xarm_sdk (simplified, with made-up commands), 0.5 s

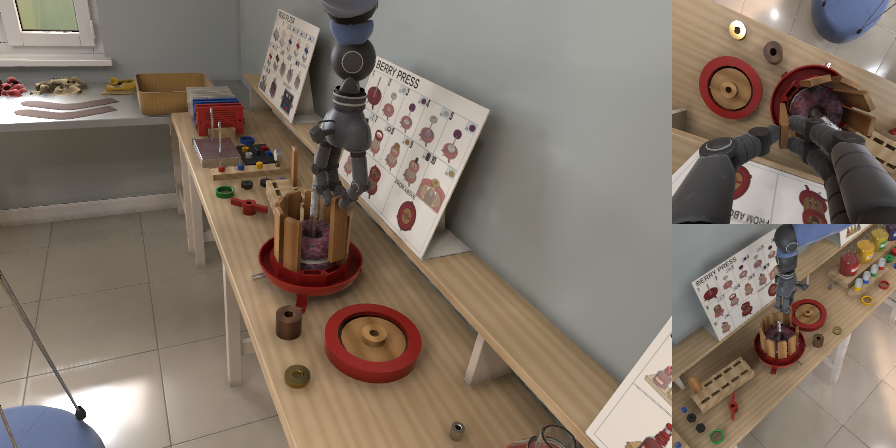R 780 -332 1026, -1 -1 -100, -16 99 -1, 7, tips 0 -15 176, 15 14 178, -15 14 178. Base. Camera 306 -1027 1452, 48 72 -50, 85 -52 8
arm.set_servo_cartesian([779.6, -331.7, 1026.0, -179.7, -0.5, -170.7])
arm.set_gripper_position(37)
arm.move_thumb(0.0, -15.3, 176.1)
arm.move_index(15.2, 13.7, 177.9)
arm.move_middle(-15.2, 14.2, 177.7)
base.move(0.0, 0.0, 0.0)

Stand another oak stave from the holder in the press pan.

arm.set_servo_cartesian([778.9, -332.2, 1013.0, -179.7, -0.2, -170.7])
arm.set_gripper_position(0)
arm.move_thumb(0.0, -1.7, 170.4)
arm.move_index(15.2, 2.8, 173.9)
arm.move_middle(-15.2, 3.5, 173.8)
